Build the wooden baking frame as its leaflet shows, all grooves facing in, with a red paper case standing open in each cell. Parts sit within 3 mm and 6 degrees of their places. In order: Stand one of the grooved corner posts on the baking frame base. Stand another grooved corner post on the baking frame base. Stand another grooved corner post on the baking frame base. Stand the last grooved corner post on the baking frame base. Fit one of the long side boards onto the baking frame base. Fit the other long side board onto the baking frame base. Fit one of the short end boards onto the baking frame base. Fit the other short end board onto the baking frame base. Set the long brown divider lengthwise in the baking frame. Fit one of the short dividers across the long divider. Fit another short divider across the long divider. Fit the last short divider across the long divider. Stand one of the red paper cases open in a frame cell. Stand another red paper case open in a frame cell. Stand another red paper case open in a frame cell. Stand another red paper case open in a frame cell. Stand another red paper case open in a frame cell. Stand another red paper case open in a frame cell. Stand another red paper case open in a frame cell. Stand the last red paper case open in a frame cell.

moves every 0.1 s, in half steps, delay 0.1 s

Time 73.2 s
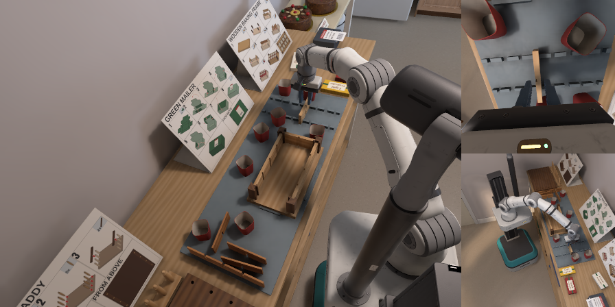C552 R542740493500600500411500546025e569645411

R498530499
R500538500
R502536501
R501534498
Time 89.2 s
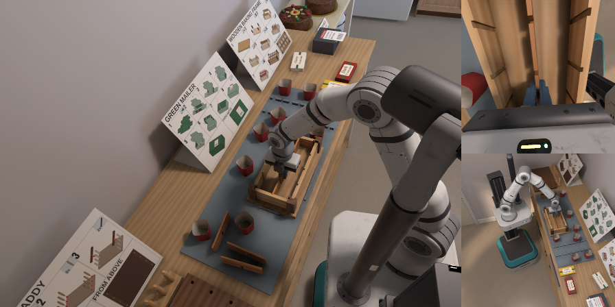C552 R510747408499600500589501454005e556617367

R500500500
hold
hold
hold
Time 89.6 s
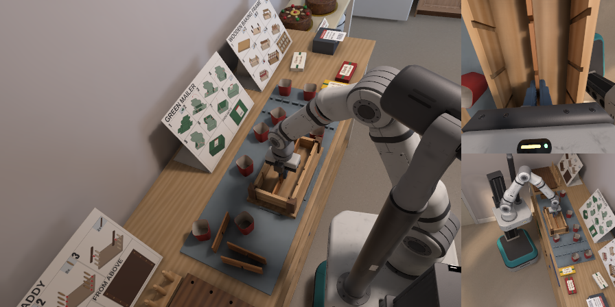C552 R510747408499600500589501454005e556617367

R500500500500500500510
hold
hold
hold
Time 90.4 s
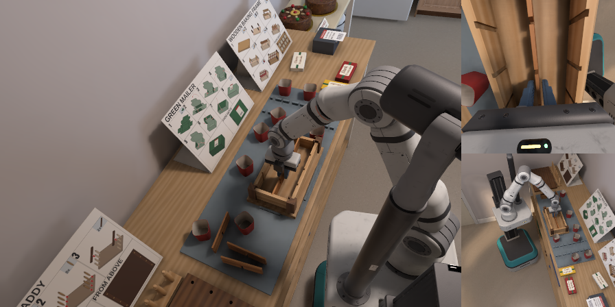C552 R510744408499600500589501454015e558616366

R498428493
R493446478
R481470455500498500503
R468494424498496499500
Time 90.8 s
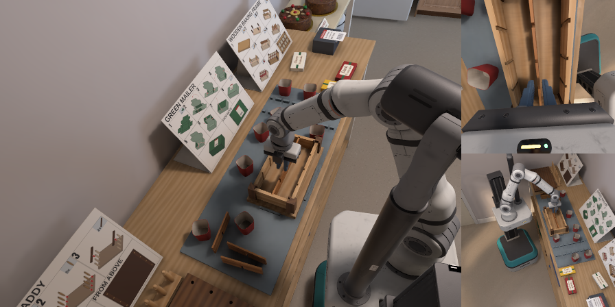C552 R510730406499600500589501454015e564611359

R451510404498494499500
R435520401500494500500
R421524408500496500500
R408524420500496500500
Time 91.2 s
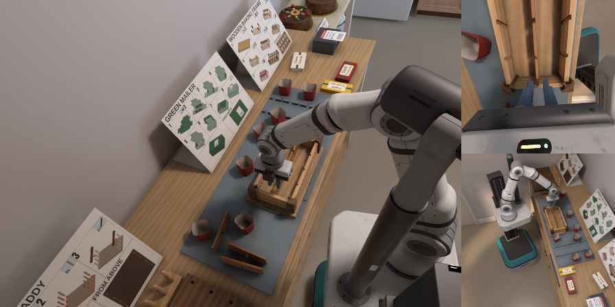C552 R500731387499600500590501457018e561610352

R397522432499494502500
R390520444
R386518454499496502500
R385518462
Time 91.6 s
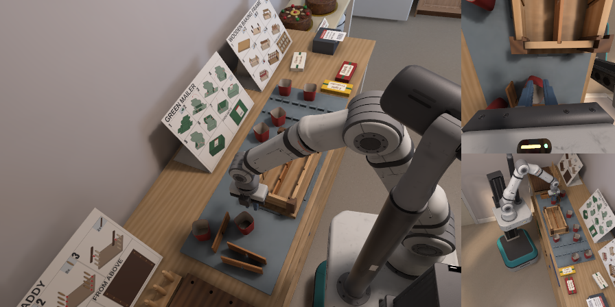C552 R479736371500600500592500460018e546616349

R398518468499496502500
R425516477
R452512488
R478504494
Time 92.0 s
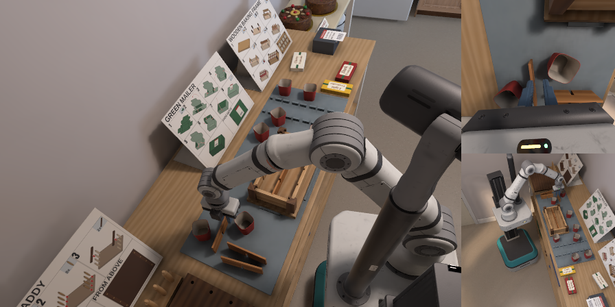C552 R458739364500600500593500463018e532626347

R494500500500500500500
hold
hold
hold
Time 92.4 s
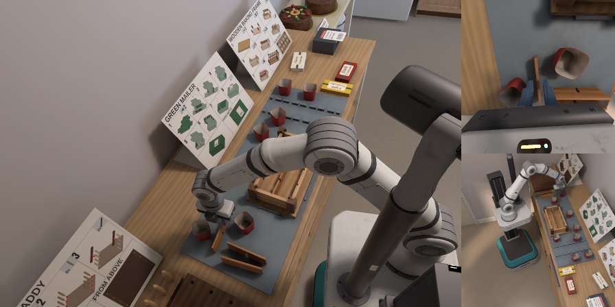C552 R455740363500600500593500463018e530628347

R500516500
R500532500
R499538502
R500538500
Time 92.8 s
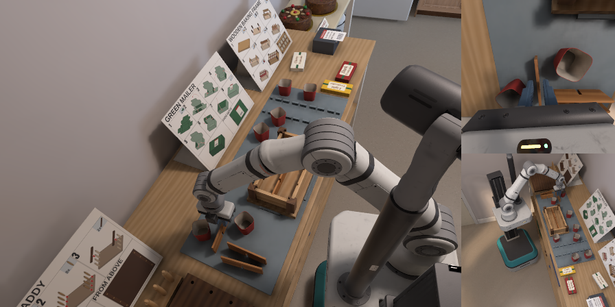C552 R455743363499600500593500463018e528629348

R500536500
R500530500
R500518500
hold
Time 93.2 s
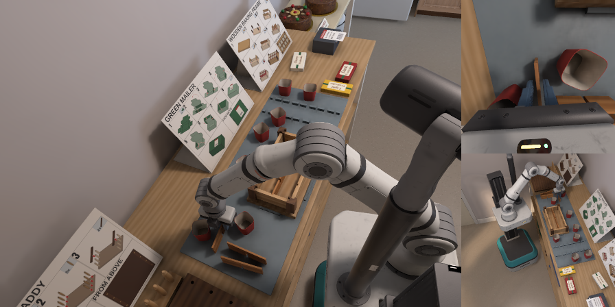C552 R455751364500600500593500463018e525632348

hold
R500500500500500500482
hold
hold
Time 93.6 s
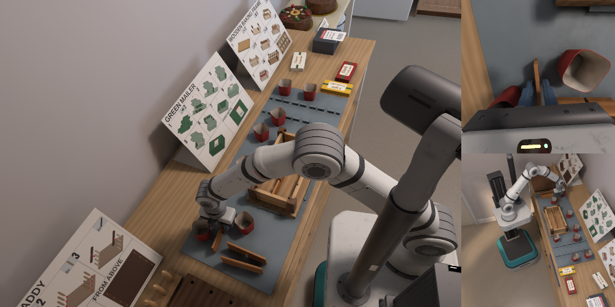C552 R455752364500600500593500463018e524633349

hold
hold
hold
hold
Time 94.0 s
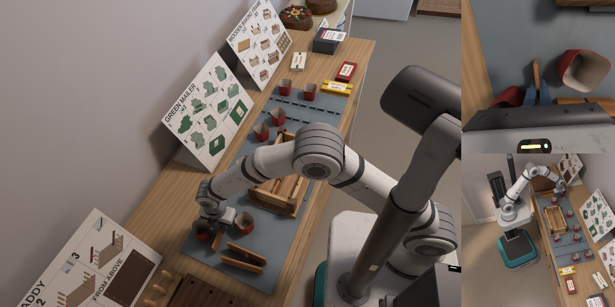C552 R455752364500600500593500463005e524633349

hold
R500476500
R500450500
R503424500
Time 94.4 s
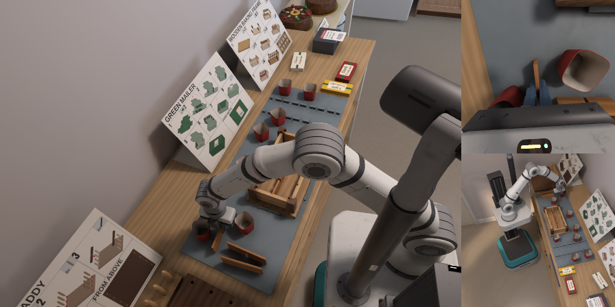C552 R455750364500600500593500463005e525632348

R503412500
R500410500
R503420503500502500500
R516440512500512500500
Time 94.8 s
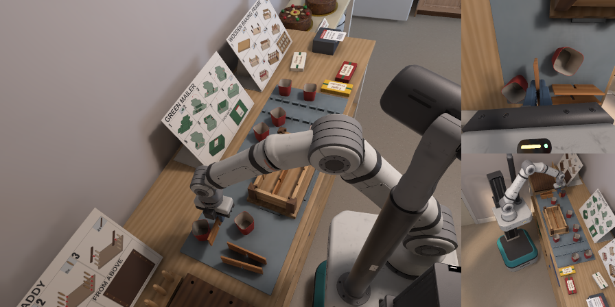C552 R455732364499600500593501463005e533625347

R533460526500524500500
R559478545498544499500
R581490562498560499500
R596498572500570500500
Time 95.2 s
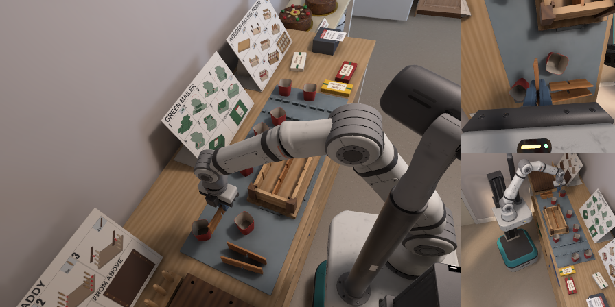C552 R462723369499600500584500446005e541619348

R599504575501572498500
R599506575501574498500
R599506575501574498500
R599506575500572500500
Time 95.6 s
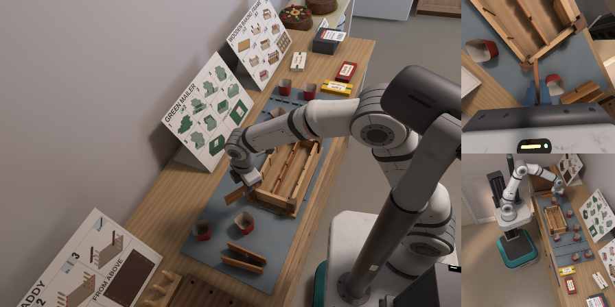C552 R483723385499600500544500410005e554613352

R599506575500572500500
R598506577500574497500
R595506574500572497500
R583508564501562498500
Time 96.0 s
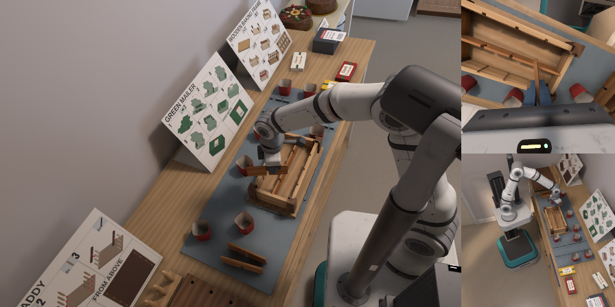C552 R504724402499600499490499401005e564610356

R566514549501548498500
R538520530501528498500
R515526513501510498500
R502518504
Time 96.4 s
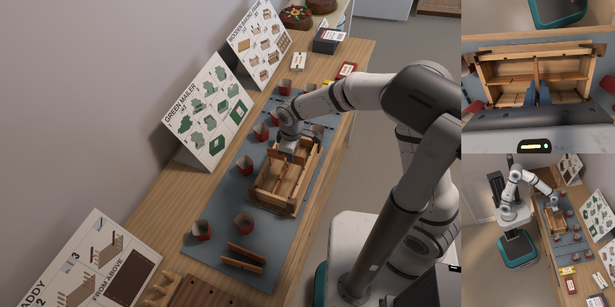C552 R518727413499600500455499411005e569610360

R500506500500500500500
hold
hold
R500510500
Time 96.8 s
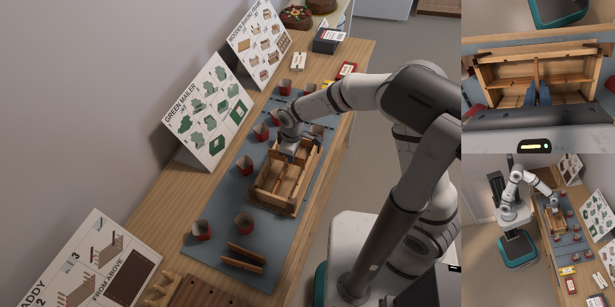C552 R519730413499600500454500411005e568611361

R500518500
R500518500
R500512500
R500510500
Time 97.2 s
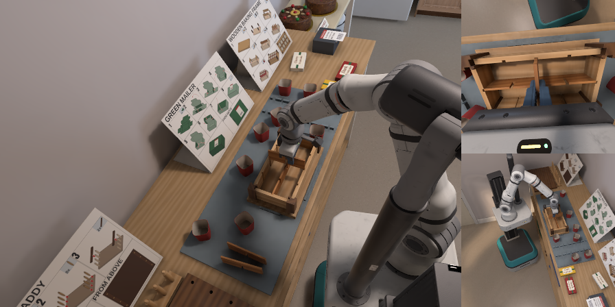C552 R519733413499600500454500411005e566611363

R500510500
hold
R500502500
hold
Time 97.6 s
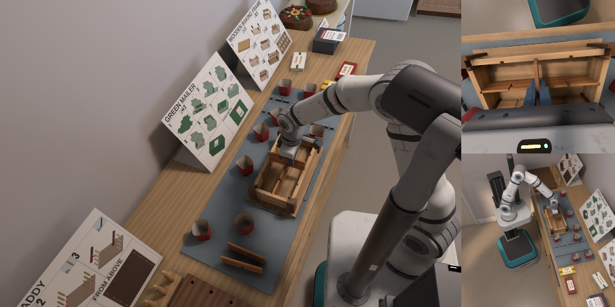C552 R519735413499600500454500411005e566612364

hold
R500514500
R501528498
R500534500
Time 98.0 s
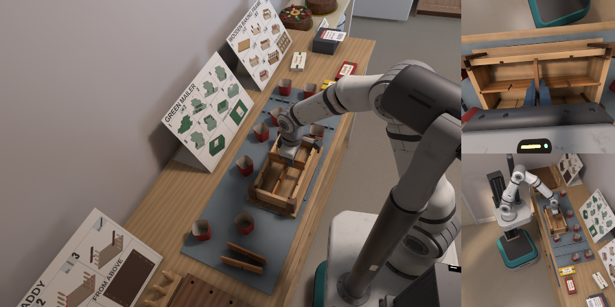C552 R519736413499600500454500411005e565612364

R500534500
R500532500
R500530500
R500522500
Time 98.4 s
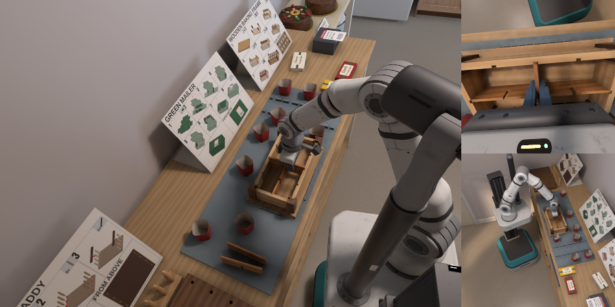C552 R519743413499600500454500411005e562615368

R500514500
R500508500
hold
hold
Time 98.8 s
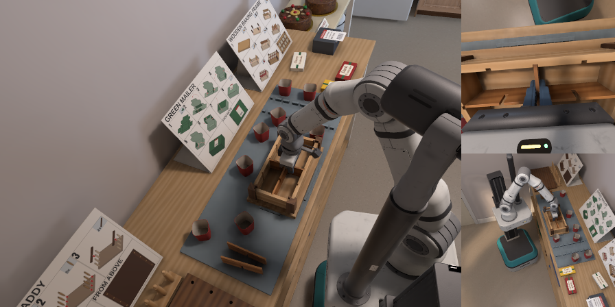C552 R519747413499600500454500411005e560616370

R500500500
hold
hold
hold
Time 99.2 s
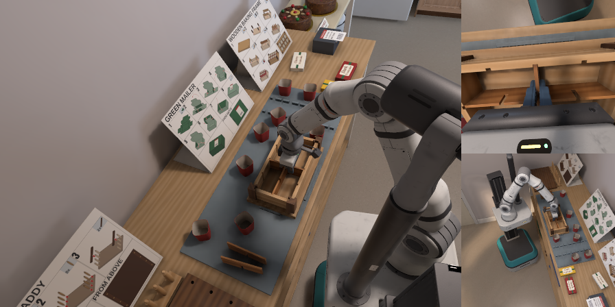C552 R519747413499600500454500411005e560616370

R500500500500500500510
hold
hold
hold
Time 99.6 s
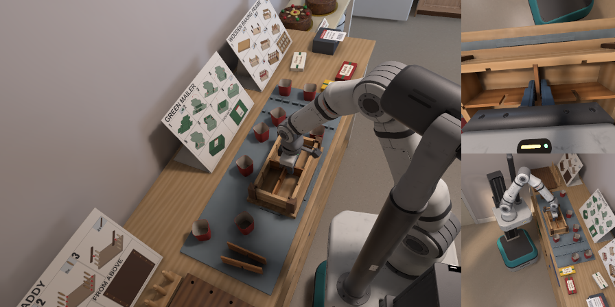C552 R519747413500600500454500411015e560616370

R500492500
R500474500
R501452498
R501432498
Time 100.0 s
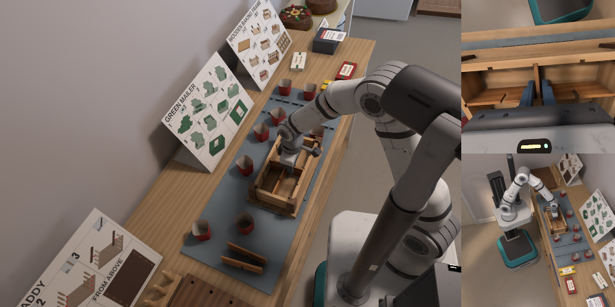C552 R519744414499600500454500411015e561615368

R497430495
R490446481
R479466460
R464486432500498500500
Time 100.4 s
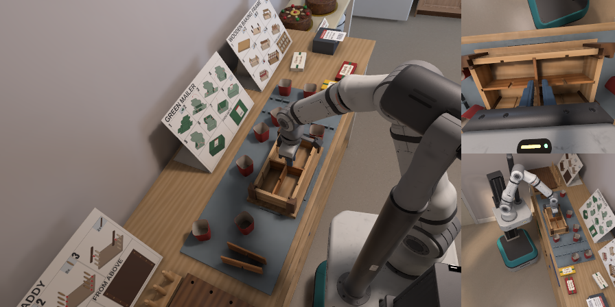C552 R518731412499600500454500411015e567611361

R451500410500496500504
R445508399500494500500
R444512396499494502500
R446514395499494502500
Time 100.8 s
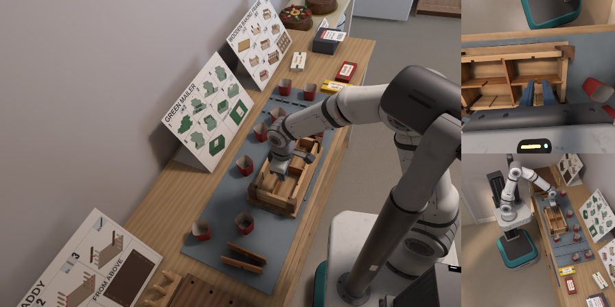C552 R508730394500600501456500410016e566609353

R446514395
R443516395497496500500
R443516395497494500500
R443514395
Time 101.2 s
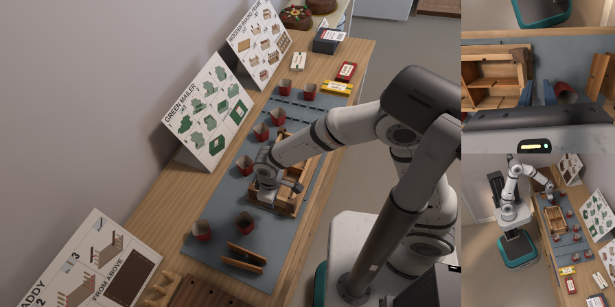C552 R497733371499600500460500409019e560610346

R444514393499496502500
R443516395499494502500
R444516396499494502500
R448514402499496502500
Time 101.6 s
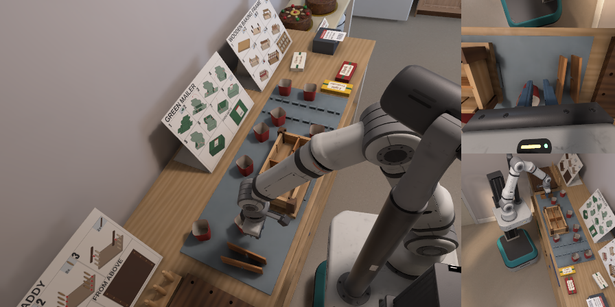C552 R485736348500600500463500407019e552612339

R456514417500496500500
R469514441
R481512467497498500500
R492506488
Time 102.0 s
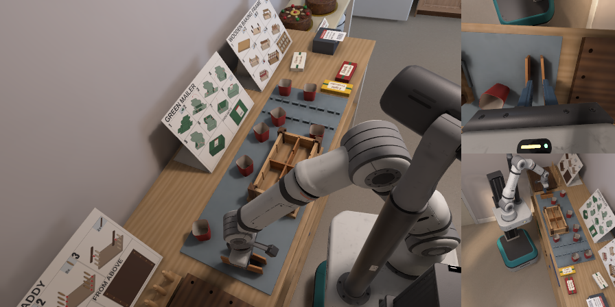C552 R476739330500600501466501406019e544616332

hold
R500500500
hold
R500506500
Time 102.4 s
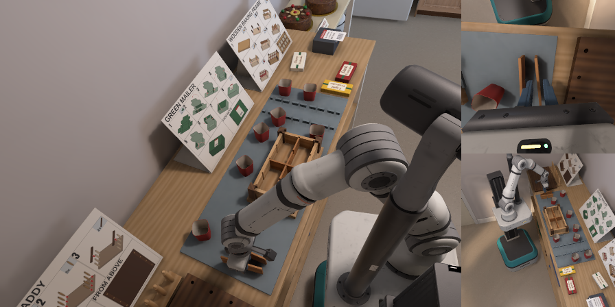C552 R475740328500600499466499406019e543617331

R500520500
R500532500
R500538500
R502536501
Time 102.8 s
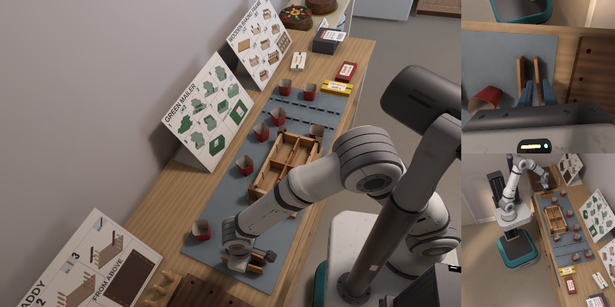C552 R475744328500600499466499406019e540618331

R500534500
R500528500
R500514500
hold
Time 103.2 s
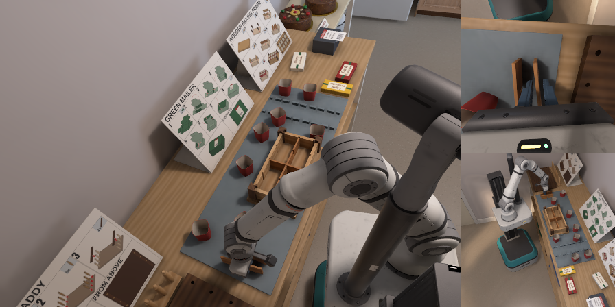C552 R475751328500600499466499406019e536621331

R500498500500500500481
hold
hold
hold
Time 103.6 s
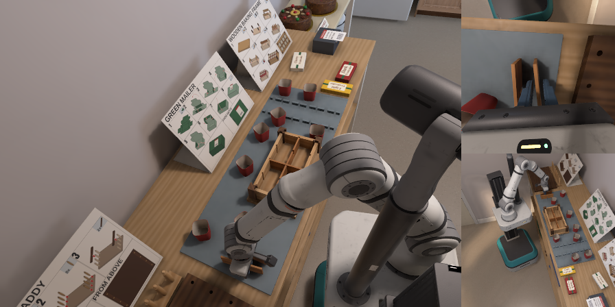C552 R475752328500600499466499406019e535622331

hold
hold
hold
hold
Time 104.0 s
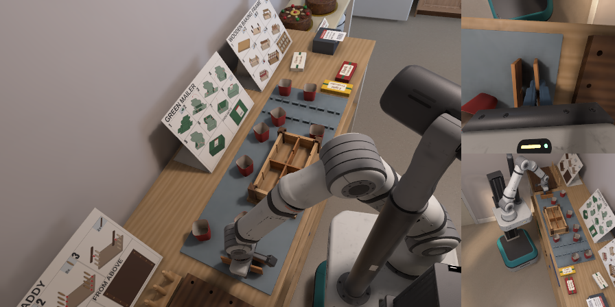C552 R475752328500600499466499406005e535622331

R500476500
R500448500
R502426501
R503420505
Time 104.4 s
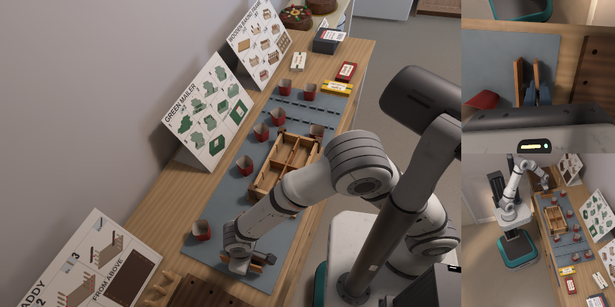C552 R475746328500600499466499406005e539619331

R513432525500502500500
R526448546
R542460576500504500500
R553468601501506498500
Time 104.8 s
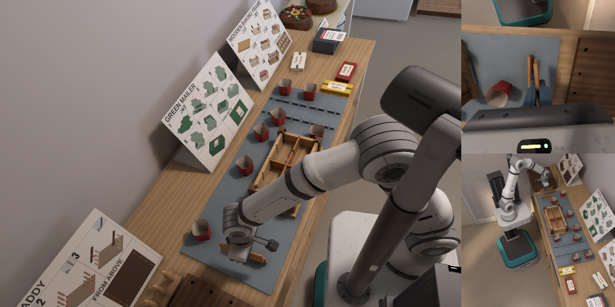C552 R477732334499600499465499406005e550613333

R559476612501506498500
R561480613501506498500
R561480613501506498500
R561480613501506498500
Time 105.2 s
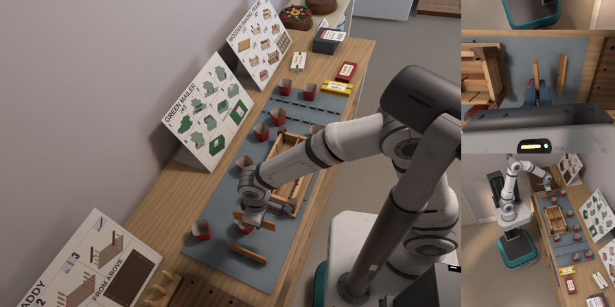C552 R489726357499600499461499408005e561609341

R561480613503506500500
R562482612503506500500
R559486609501506498500
R553492601501506498500
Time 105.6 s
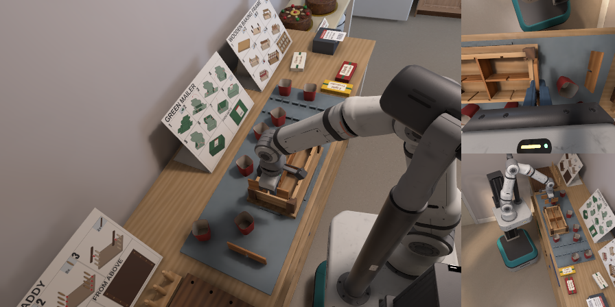C552 R502721381499600499457499410005e569607346

R538510572501504498500
R523528544
R509542521501502498500
R502546507
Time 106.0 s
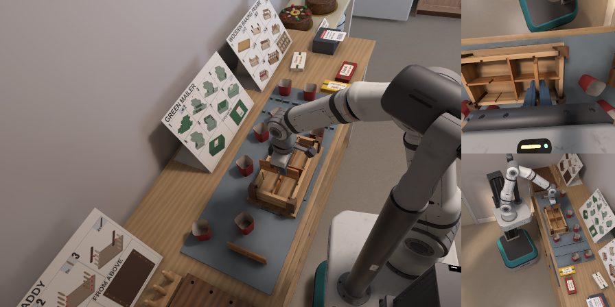C552 R511723397500600499454499411005e570608352

R500530500
R500510497
hold
hold
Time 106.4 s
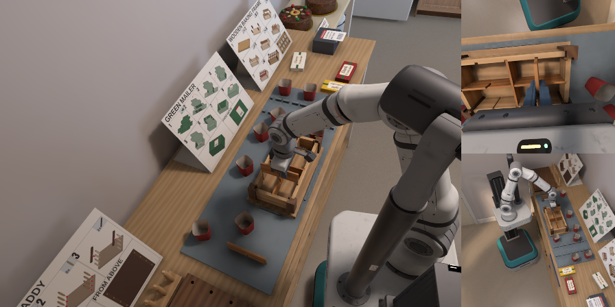C552 R511730398500600500454500411005e566609355

R499510502
R499518502
R500518500
R500512500
